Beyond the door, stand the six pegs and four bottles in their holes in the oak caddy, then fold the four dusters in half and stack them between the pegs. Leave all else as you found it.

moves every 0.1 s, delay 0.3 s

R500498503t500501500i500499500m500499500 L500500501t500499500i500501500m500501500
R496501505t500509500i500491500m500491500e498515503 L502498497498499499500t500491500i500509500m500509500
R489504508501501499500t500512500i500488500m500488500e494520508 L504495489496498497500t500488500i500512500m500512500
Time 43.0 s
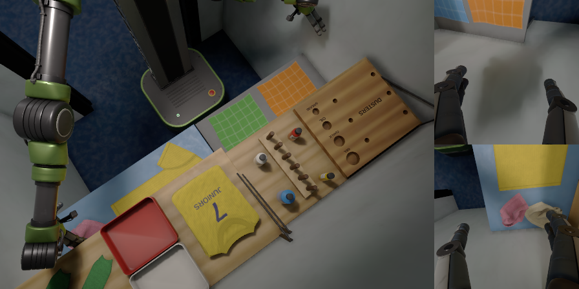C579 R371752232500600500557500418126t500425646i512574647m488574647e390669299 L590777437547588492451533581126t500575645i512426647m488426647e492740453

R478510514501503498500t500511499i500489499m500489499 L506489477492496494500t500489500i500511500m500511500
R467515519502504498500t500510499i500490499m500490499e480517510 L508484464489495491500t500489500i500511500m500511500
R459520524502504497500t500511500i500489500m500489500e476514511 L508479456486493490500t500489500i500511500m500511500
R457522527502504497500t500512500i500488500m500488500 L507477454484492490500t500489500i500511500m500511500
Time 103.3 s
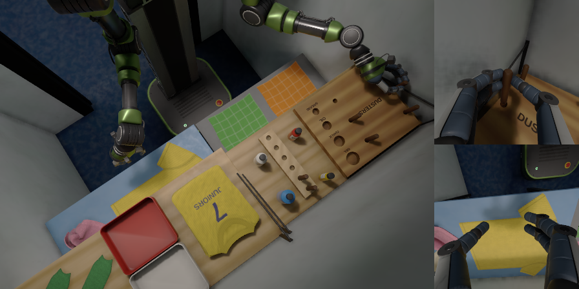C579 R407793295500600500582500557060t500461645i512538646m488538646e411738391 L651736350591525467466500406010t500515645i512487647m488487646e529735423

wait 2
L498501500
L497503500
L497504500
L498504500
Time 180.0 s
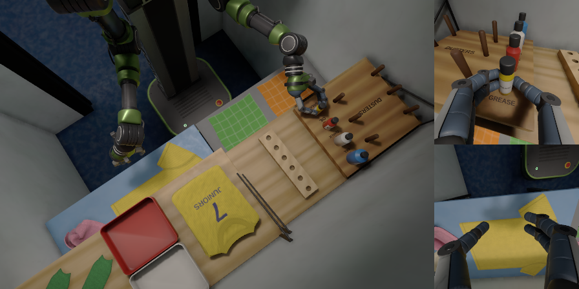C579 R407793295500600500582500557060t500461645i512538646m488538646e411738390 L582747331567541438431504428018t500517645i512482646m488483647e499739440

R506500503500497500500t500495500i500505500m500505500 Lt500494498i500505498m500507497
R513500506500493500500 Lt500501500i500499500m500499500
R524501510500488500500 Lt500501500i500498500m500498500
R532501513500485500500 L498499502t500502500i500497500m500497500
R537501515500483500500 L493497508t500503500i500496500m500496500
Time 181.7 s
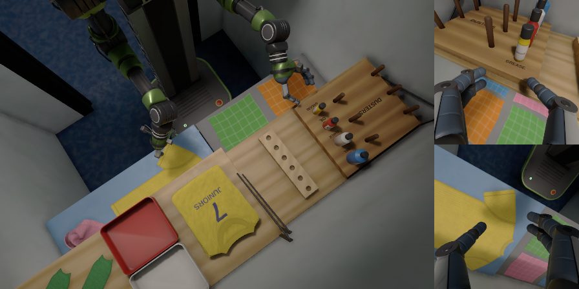C579 R444794309499600500534500594069t500456645i512542646m488542646e396736393 L570751350570559459449500414069t500544646i512457646m488457646e489736456

R543502517500483499500 L495519516503483514500
R545502518501484499500 L498520513502483514500
R547502519501485500500 L499522511501483514500
R548503520501486500500 L500522510501484515500
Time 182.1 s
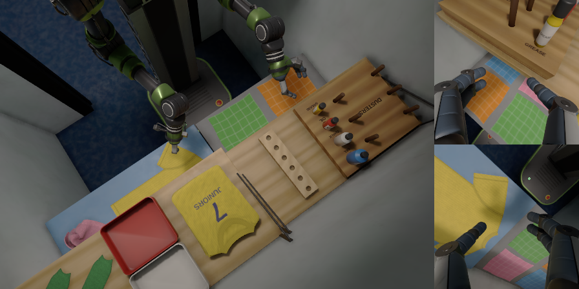C579 R458795314500600499513501599069t500456645i512542646m488542646e395737387 L567756358566571476466499406069t500544646i512457646m488457646e489736457

R550503520500486500500 L500523509501484515500
R550503520500486499500 L500522509501484515500
R550503520500486499500 L500522509501483515500
R549502521501487499500 L500523510501483515500
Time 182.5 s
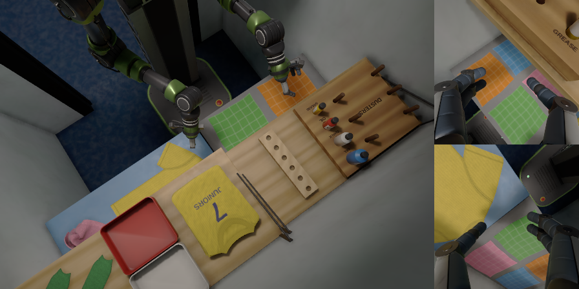C579 R473796321499600500496500600069t500456645i512542646m488542646e399738380 L566764362557582488485496401069t500544646i512457646m488457646e491737455

R549502521501487499500 L500523510501483514500
R549502521501487499500 L500523509501484514500
R549503520500486499500 L500523509500484514500
R549503520500486500500 L501526508499484515500
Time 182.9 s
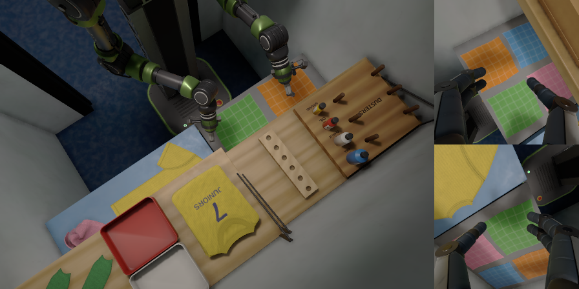C579 R490797327500600500481500598069t500456645i512542646m488542646e407739375 L566772365543590499505496400069t500544646i512457646m488457646e492738451

R549503521500486500500 L501529507498484514500
R549502521500486500500 L502532505497483514500
R549502521500486499500 L502535504496483514500
R549502521501487499500 L503536503495483514500
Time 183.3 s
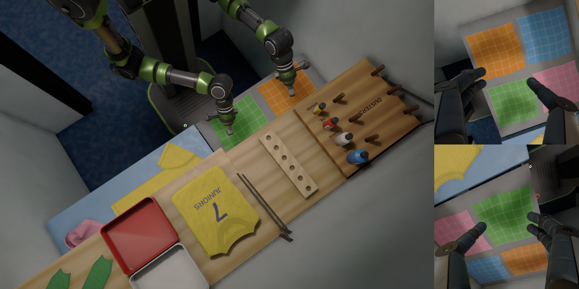C579 R506799334499600500466500594069t500456645i512542646m488542646e418739371 L566780367527596505524499403069t500544646i512457646m488457646e494738448

R548502520501487499500 L503536503494484513500
R541502517500489499500 L502531502495487511500
R532501514500491499500 L501525502496489508500
R519500508 L500515501
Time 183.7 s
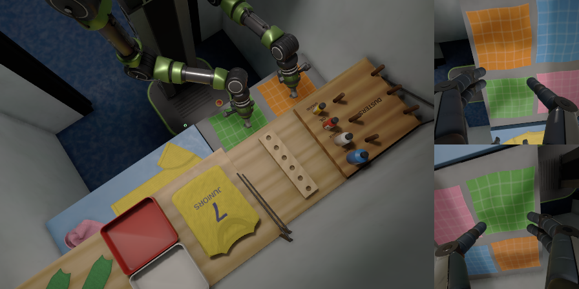C579 R523800341500600500451500587069t500456645i512542646m488542646e431738370 L567792368510599504542500409069t500544646i512457646m488457646e495739445

hold
hold
hold
L499499500500500500500
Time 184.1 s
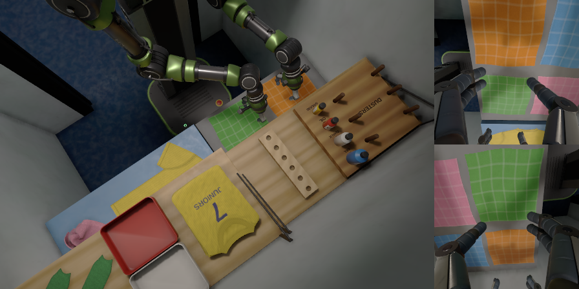C579 R533800345500600500443500582069t500456645i512542646m488542646e438736370 L568800369501600501552500415069t500544646i512457646m488457646e496739443

R499500501 L499499500
B500496500
B500484500
R498499500 B500467500
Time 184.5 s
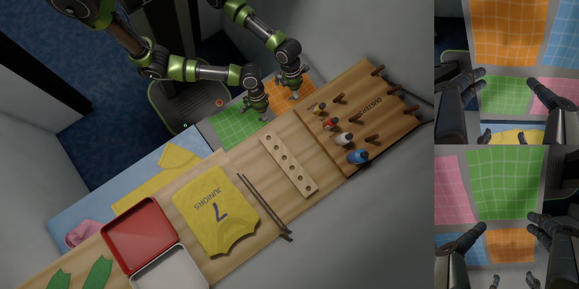C579 R533800345500600500443500582069t500456645i512542646m488542646e438736370 L567800369501600501553500415069t500544646i512457646m488457646e496739443

B500453500
L493497497 B500446499
B500447499
B500455500
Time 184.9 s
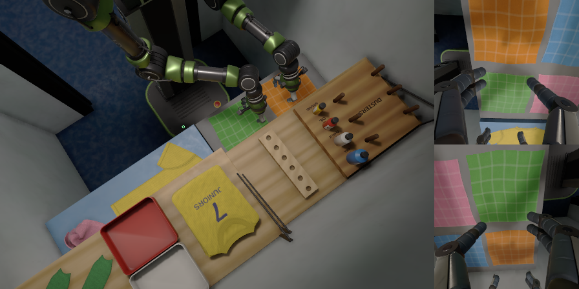C579 R528800341500600499443500582069t500456645i512542646m488542646e428736363 L562801365500600500553500415069t500544646i512457646m488457646e486739437

B500470500
L505502505499500501500
L506502505
L504501504
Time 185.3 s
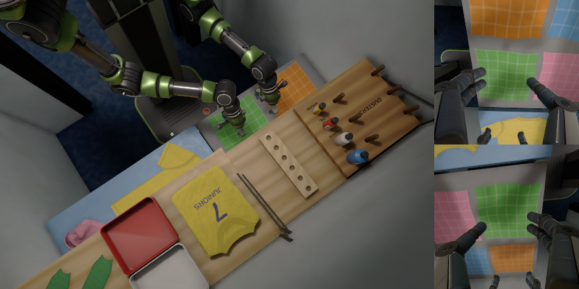C579 R508800327501600500443500582069t500456645i512542646m488542646e413736352 L542800351501600501553500415069t500544646i512457646m488457646e471739426

hold
hold
hold
hold
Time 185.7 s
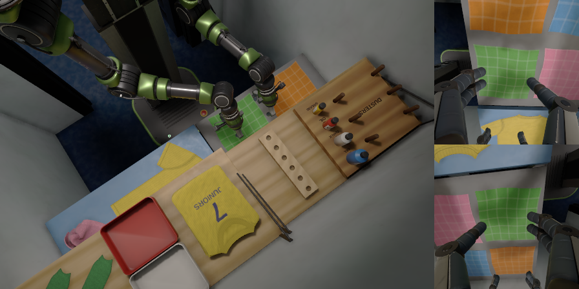C579 R510800329500600500443500582069t500456645i512542646m488542646e413736353 L544801352500600500552500415069t500544646i512457646m488457646e471739426

hold
hold
hold
hold
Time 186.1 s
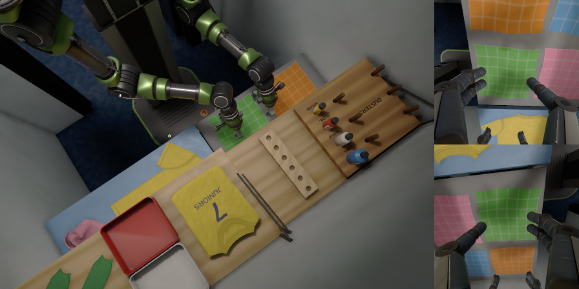C579 R508800327501600500443500582069t500456645i512542646m488542646e413736352 L542800351500600500552500415069t500544646i512457646m488457646e471739426

hold
hold
R498500500 L498500500
R499504500e500505500 L499504500e500505500
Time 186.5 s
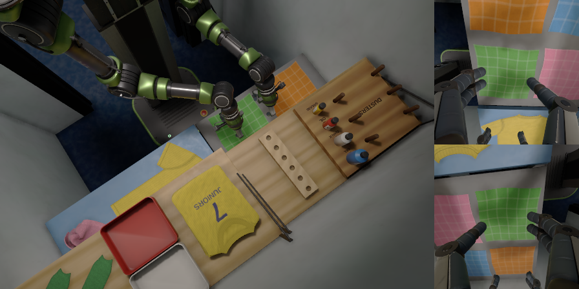C579 R509800328500600500443500582069t500456645i512542646m488542646e413736352 L543800352500600500552500415069t500544646i512457646m488457646e471739426

R499512501e500513500 L499512501e500513500
R499522501e501521500 L499522501e500521500
R499530500e501525500 L499530500e501526499
R499531500e501527500 L499531500e501527499
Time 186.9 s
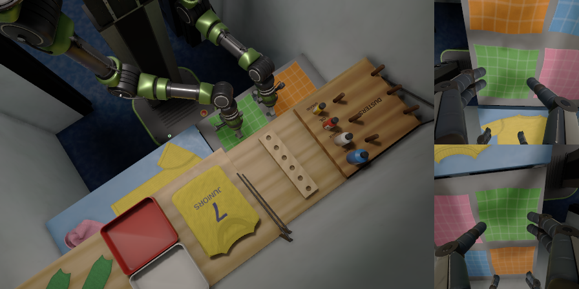C579 R508801328500600500443500582069t500456645i512542646m488542646e413738352 L542801351500600500552500415069t500544646i512457646m488457646e471740426

R499530500e501527500 L499529500e501527499
R499527500e500527500 L499527500e500527500
R499527501e500527500 L499526501e500527500
R499526501e500527500 L499526501e500527500
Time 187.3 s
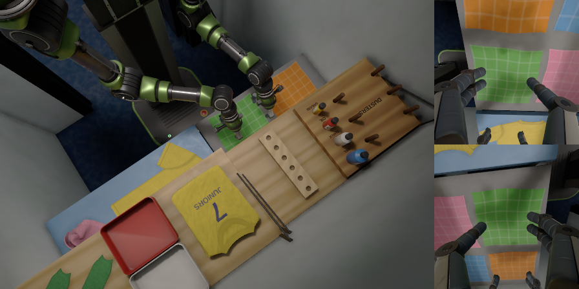C579 R509810328500600500443500582069t500456645i512542646m488542646e413746352 L543811351500600500552500415069t500544646i512457646m488457646e471749426

R499523501e500527500 L499523501e500527500
R499516500e500524500 L499516500e500524500
L499508500
hold
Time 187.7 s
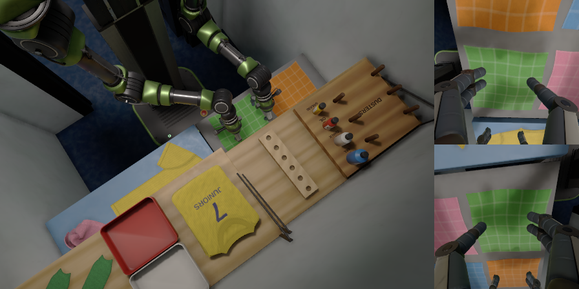C579 R509820328500600500443500582069t500456645i512542646m488542646e413755352 L543820352500600500552500415069t500544646i512457646m488457646e471758426

hold
hold
R499507501 L499507500
R499514501 L498514499
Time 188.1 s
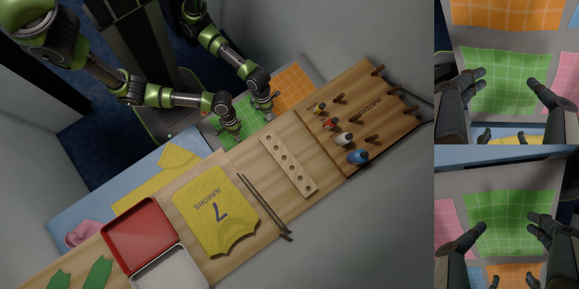C579 R509822328500600500443500582069t500456645i512542646m488542646e413759352 L543823351500600500552500415069t500544646i512457646m488457646e471761426

R498525501 L498525499
R498533500 L498533498
R498539500500501500500 L498538498
R498539500 L497539498
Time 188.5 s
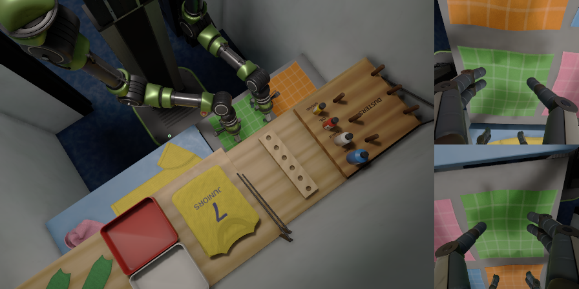C579 R508826328500600500443500582069t500456645i512542646m488542646e413759352 L542827351500600500552500415069t500544646i512457646m488457646e471761426

R497534501 L497534499
R497527501 L498526499
R498516501 L498516500
hold
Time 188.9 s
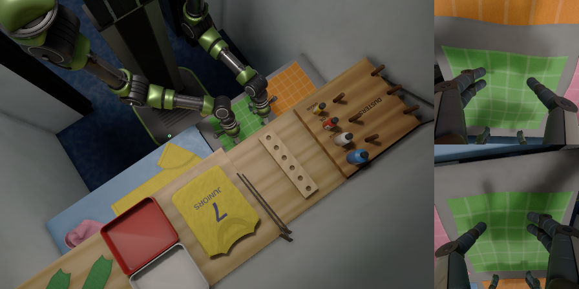C579 R508839328500600500444500583069t500456645i512542646m488542646e416758352 L542839350500600500552500415069t500544646i512457646m488457646e473762424

hold
hold
hold
hold
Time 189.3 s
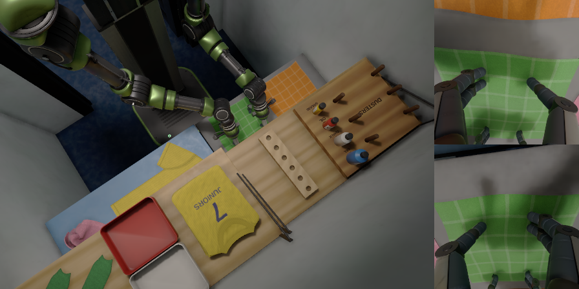C579 R508843328500600500444500583069t500456645i512542646m488542646e417757352 L542843350500600500552500415069t500544646i512457646m488457646e474762423

hold
L499499500
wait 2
R499500500 L499500500
R499501500 L499502500
R499503500 L499503500
R499503500 L499504500
R499504500 L499504500
R499504500 L499504500
hold
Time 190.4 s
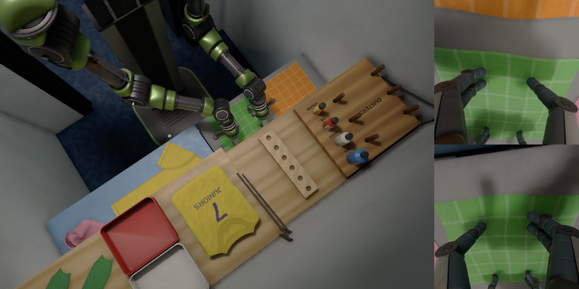C579 R508844328500600500444500583069t500456645i512542646m488542646e418757352 L542844350500600500552500415069t500544646i512457646m488457646e474762423

R499503500 L499503500
L499503500499499500500
Rt500499500 Lt500501500
Ri500500501m500500501 Li500501501
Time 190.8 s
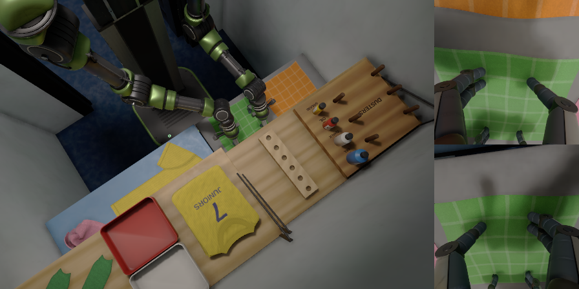C579 R508844328500600500444500583070t500457645i512543646m488543646e418757352 L542844350500600501552501415070t500543646i512457646m488457646e474762423

Lm500501501
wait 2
Rt500504500i500496500m500496500 L498503501499500500500t500496500i500505501m500505501
R498502501t500505500i500495500m500495500 Lt500495500i500505500m500505500
Rt500505500 L498502501t500495500
Rt500505500i500495500m500495500 L499502500t500495500i500505500m500505500
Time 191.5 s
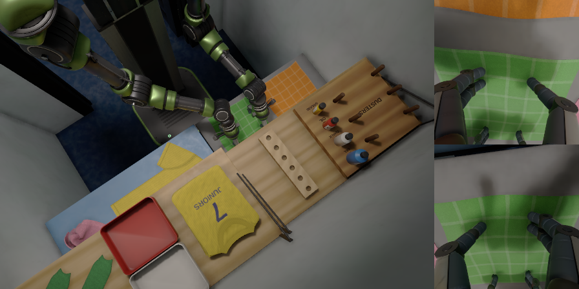C579 R508844328500600501444499583069t500457645i512543647m488543647e418757352 L542844350500600501553501415070t500543646i512457647m488457647e475762423

R499502500t500505500i500495500m500495500 Lt500495500i500505500m500505500
Rt500505500 Lt500495500
Rt500505500i500499500 Lt500495500
Rt500505500m500495500 Lt500495500
Rt500505500 Lt500495500
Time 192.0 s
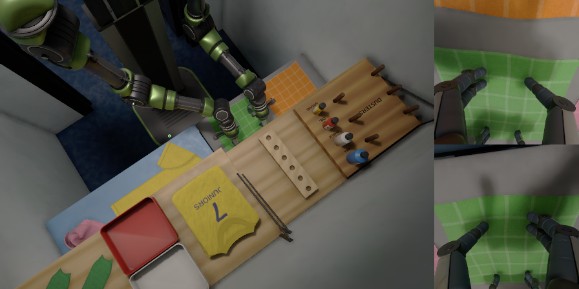C579 R508844328500600500444500583062t500462645i512541647m488541647e418757352 L541844350500600501553501415062t500538646i512458646m488458647e474762423

Rt500505500 Lt500495500i500501500m500501500
R499503500t500505500i500499500m500499500 Lt500495500
Rt500505500 Lt500494500
Rt500505500 Li500501500m500501500
Rt500501500i500499500m500499500 Lt500494499
R498502501t500510497i500491499m500491499 Lt500494499i500501500m500501500
Rt500521494i500483498m500483498 Li500501500
Rt500527490i500477496m500476496 Lt500495500
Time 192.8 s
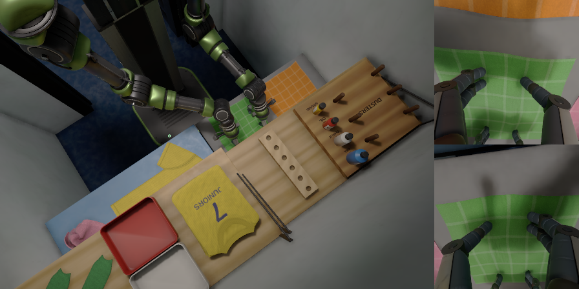C579 R508844328500600500444500583059t500467646i512543646m488542647e418757352 L542844350500600500553500415057t500531646i512457646m488457646e474762423

R499502500t500522492i500478496m500477496 Lt500496500
Rt500515495i500483497m500481496 Lt500496500
R499501500t500510498i500487498m500487497 L498503501t500495500
R499501500t500508499i500490498m500490498 Lm500501500
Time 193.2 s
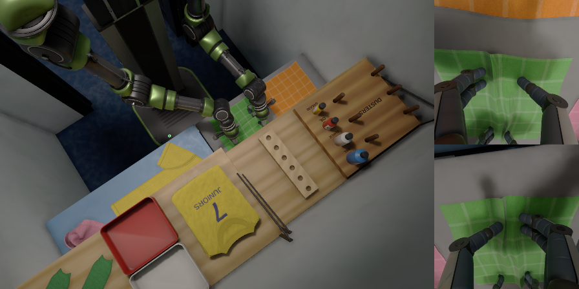C579 R508845328500600500444500583012t500492637i512522643m488522643e418757352 L542844350500600500553500415052t500526645i512457646m488457646e474762423

R499502500t500507499i500492498m500491498 L498502501t500495500i500501500
R499503500t500508498i500491498m500492499 Lt500495500
R499504501t500509497i500490497m500491498 Lt500494499
Ri500489497 Lt500494499
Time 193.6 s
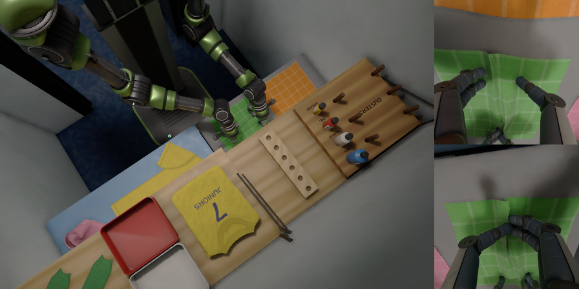C579 R508845328500600500444500583000t500501637i512512642m488511642e418757352 L542844350500600500553500415050t500524646i512456646m488457646e474762423

R498504501t500510496i500488496m500490496 L498503502t500494499
R498503501m500489496 L499503501t500495500
Ri500487495 Lt500496500
R498503501t500511495m500488496 Lt500496500
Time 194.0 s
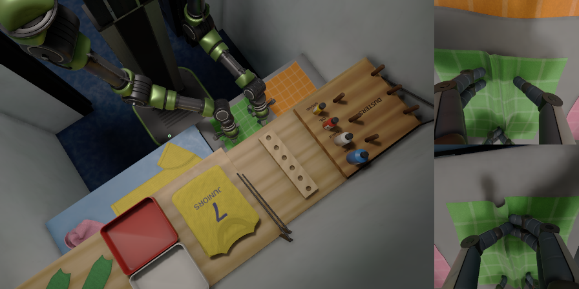C579 R508845328500600500444500583000t500502638i512512644m488510643e418757352 L542844350500600500553500415044t500518645i512457646m488458646e474762423

R497502501m500488495 Lt500495500
Ri500486495
R497503501t500512493i500486494 L498503502t500494500
Ri500485494m500487495 Lt500494500
Lt500494499
R497503501 Lt500492499
Rt500513493
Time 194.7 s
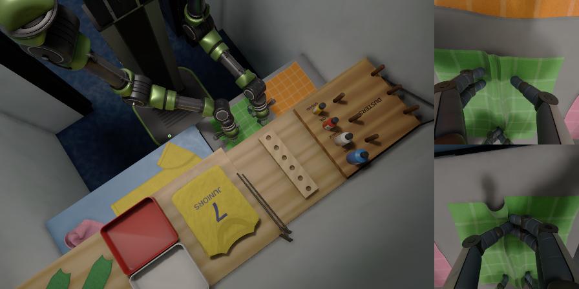C579 R508844328500600500444500583000t500502639i512512644m488510644e418757352 L542844349500600499553499415040t500514646i512457646m488457646e474762423

Rm500487494 L497503503t500493499
Lt500493499
R497503501 Lt500492499
Ri500485493 L498504503t500493499
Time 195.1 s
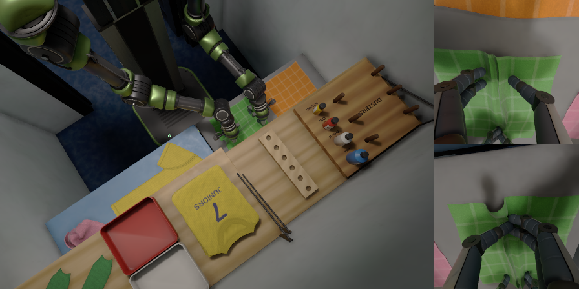C579 R508844328501600500444501583000t500502639i512511645m488509644e418757352 L542844349501600499553499415036t500510647i512457646m488458646e474762423

Lt500494497i500505500m500505500
Lt500485491i500514499m500514499
Lt500477485i500521497m500521497
L499502500t500479487i500522497m500521497
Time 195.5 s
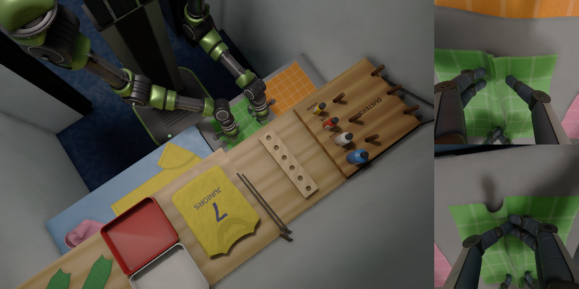C579 R508844328501600500444501583000t500502639i512511645m488509644e418757352 L542844349500600499553499415030t500505646i512458646m488458646e474762423

Lt500487493i500518497m500518497
Lt500494498i500514497m500515497
L500501499t500494497m500516497
L500502499i500515497
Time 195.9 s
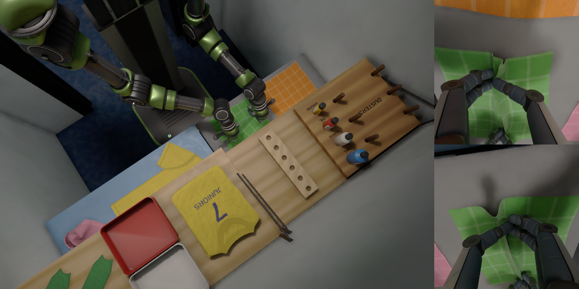C579 R508844328501600500444501583000t500502640i512511645m488509644e418757352 L541844351500600501553501415000t500486635i512472645m488471645e474762423

Li500515496m500517496
L500502499
hold
L500501499
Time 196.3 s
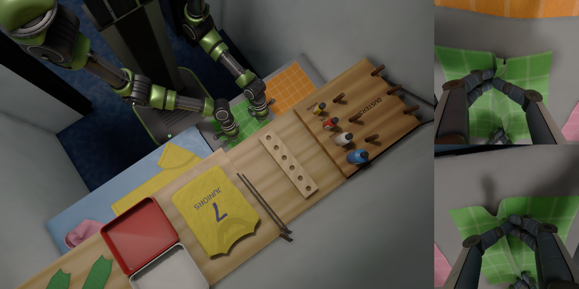C579 R508844328501600500444501583000t500502640i512511645m488509644e418757352 L541844351499600501553501415000t500486636i512473645m488471645e474762423

hold
hold
L500502499i500515496
hold
hold
hold
L500501499
hold
L500502499
hold
hold
L500501499
hold
L500502499
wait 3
L500501499
hold
hold
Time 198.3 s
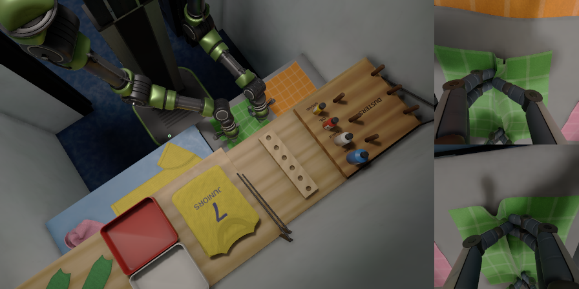C579 R508844328501600500444501583000t500502640i512511645m488509644e418757352 L541844351499600501553501415000t500486636i512473645m488471645e474762423

R498499500 L500496498
R498493500 L501491497
R499484499 L501482496
R500476499t500513492m500487494 L502474496
R501470498t500512493i500488495 L502469495
R502469497 L502468494
R503469496m500487494 L503469494m500516495
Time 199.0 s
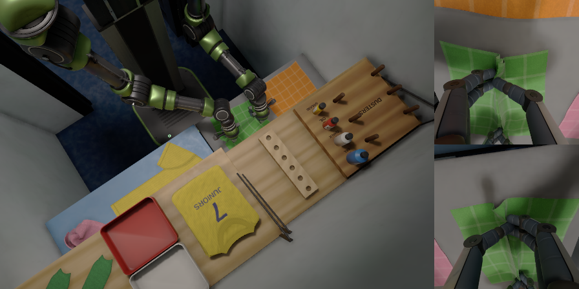C579 R508842328500600500444500583000t500504639i512508643m488508644e416758352 L542841349500600500553500415000t500486636i512474645m488473646e474762423

R503469495i500487494 L504469493
R503469495t500512492 L504469493
R503469495 L504469493
R503469495 L503469493
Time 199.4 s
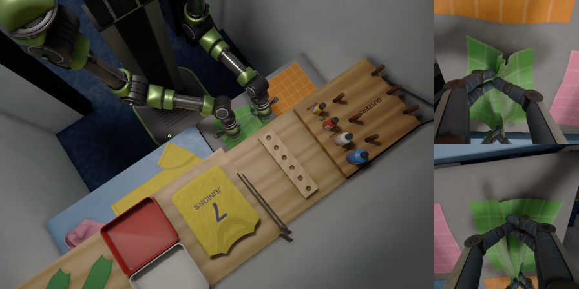C579 R509832327500600500444500583000t500504639i512508644m488508644e415758352 L543831347500600500553500415000t500486636i512474645m488473646e474762423

R503470495 L503470493
R502474496 L503474494
R502480497 L502479495
R501488498
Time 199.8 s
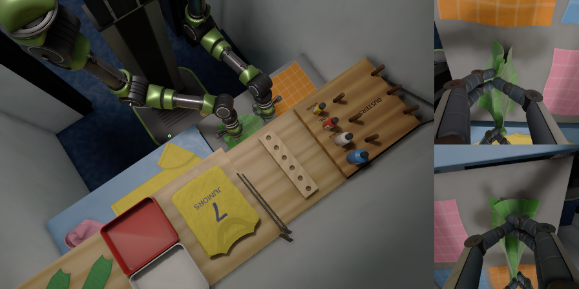C579 R510822325500600500444500583000t500504639i512508644m488508644e415758351 L545821345500600500553500415000t500486636i512474645m488473646e475762422

L500493499
hold
R499499501
R499499501
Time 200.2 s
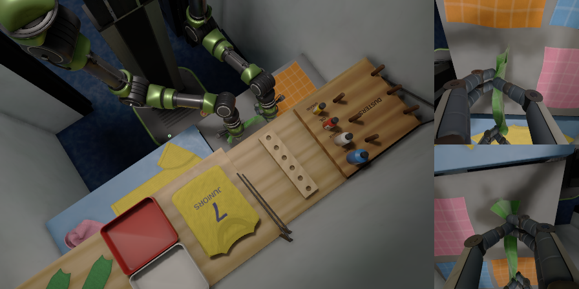C579 R511815324500600500444500583000t500504639i512508644m488508644e416758351 L545815344500600500553500415000t500486636i512474645m488473646e476762421

hold
hold
hold
hold
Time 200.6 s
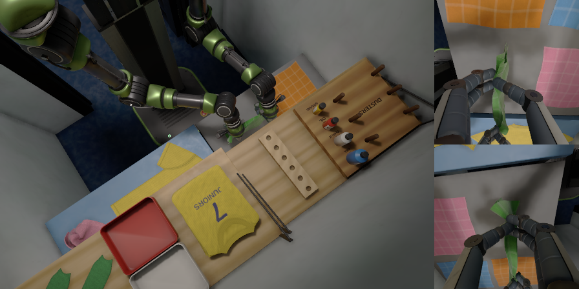C579 R511815324500600500444500583000t500504639i512508644m488508644e416758351 L546814344500600500553500415000t500486636i512474645m488473646e476762421

hold
hold
hold
hold
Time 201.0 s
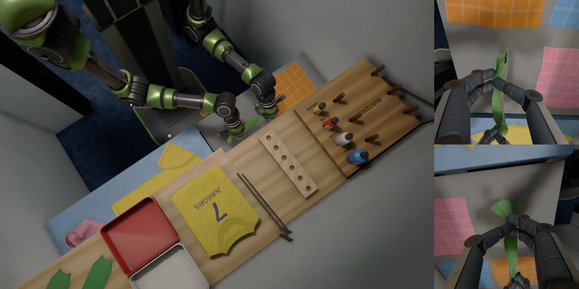C579 R511815324500600500444500583000t500504639i512508644m488508644e416758351 L546814344500600500553500415000t500486636i512474645m488473646e476762421

hold
hold
hold
hold
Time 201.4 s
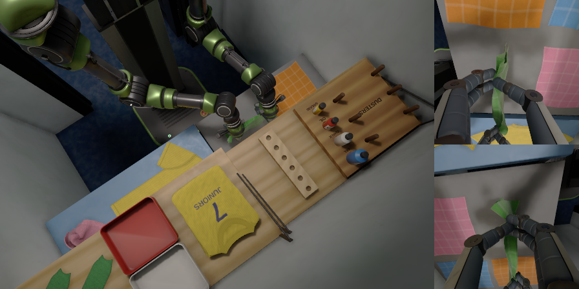C579 R511815324500600500444500583000t500504639i512508644m488508644e416758351 L546814344500600500553500415000t500486636i512474645m488473646e476762421

hold
R498503502 L498503501
R497506503 L497507503
R495511506 L495512506
R493514509 L494516508
R491516512 L492517511
R490516513 L490517512
R489515514 L489515514
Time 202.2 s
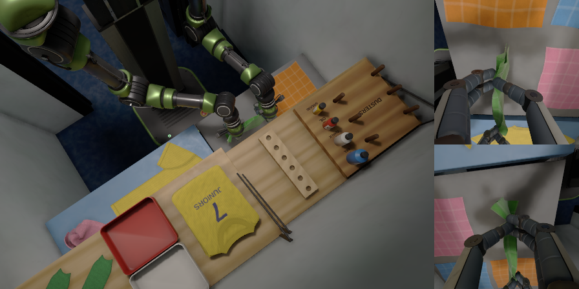C579 R510818325500600500444500583000t500504639i512508644m488508644e415758352 L545818345500600500553500415000t500486636i512474645m488473646e475762422

R489515514 L489515514
R489515514 L489515515
R489515514 L489515515
R490514515 L489515516
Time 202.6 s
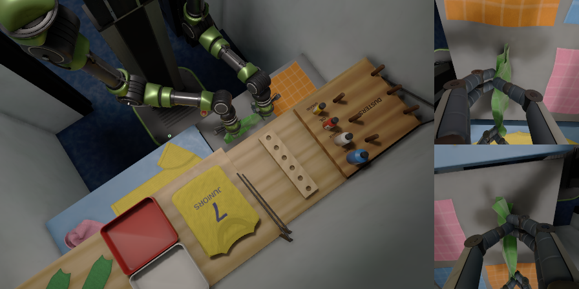C579 R507823330500600500444500583000t500504639i512508644m488508644e412759353 L542823349500600500553500415000t500486636i512474645m488473646e472762425

R489514515 L489514516
R489515515 L489515516
R489515515 L489514515
R489514515 L489515515
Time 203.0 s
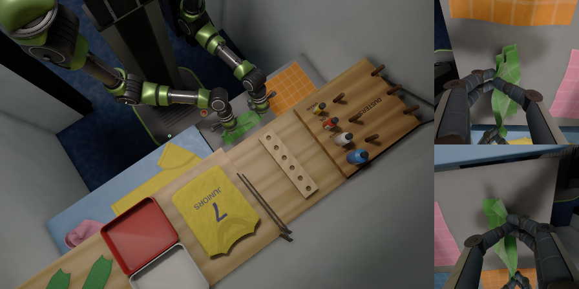C579 R504828334500600500444500583000t500504639i512508644m488508644e409760354 L538828354500600500553500415000t500486636i512474645m488473646e468761429

R489514515 L489514515
R489514515 L489515515
R489514515 L488514515
R489514515 L489514516
